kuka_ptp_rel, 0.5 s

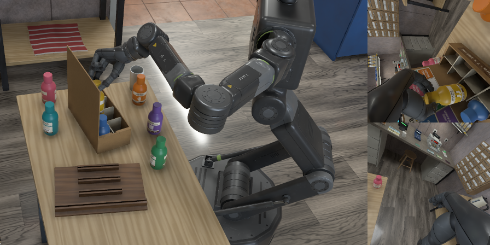R joints 118 19 -79 86 -102 96 -115, 517 -31 382, 0 0 -100, 100 0 0, 96, tips 15 -12 123, 21 106 124, 4 106 125, -13 107 122, -28 104 102. L joints 97 64 -91 119 47 -71 4, 520 317 185, 36 61 -70, -75 64 16, 21, tips 15 -28 124, 23 -64 125, 6 -64 125, -10 -43 56, -22 -42 51. Torso joints 274. Base. Camera 238 1414 1117, 1 -73 -68, -98 -14 14

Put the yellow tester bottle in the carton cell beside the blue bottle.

L: PTP_REL {A1 -1.28, A2 -0.85, A3 -0.70, A4 -2.17, A5 -0.61, A6 0.52, A7 -0.63}
L: GRIP(6.5)
